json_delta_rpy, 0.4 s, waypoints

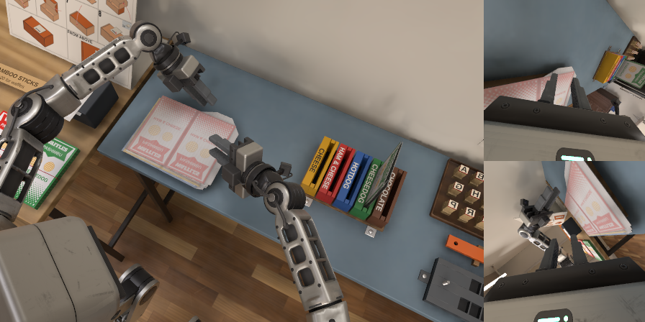R 511 61 141, 12 93 -34, -40 -27 -88, 25. L 615 186 73, 13 -65 -75, 15 -73 66, 27. Base. Camera 254 -224 906, 32 26 -91, 63 -77 0

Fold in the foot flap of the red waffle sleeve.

{"right": {"position": {"x": -17.4, "y": 46.8, "z": -49.8}, "rotation": {"roll": -17.2, "pitch": -9.1, "yaw": 20.3}}, "left": {"position": {"x": -0.2, "y": 0.1, "z": 0.5}, "rotation": {"roll": -0.1, "pitch": 0.0, "yaw": 0.0}}, "base": {"forward": -0.1, "left": 0.0, "turn_left": 0.0}}
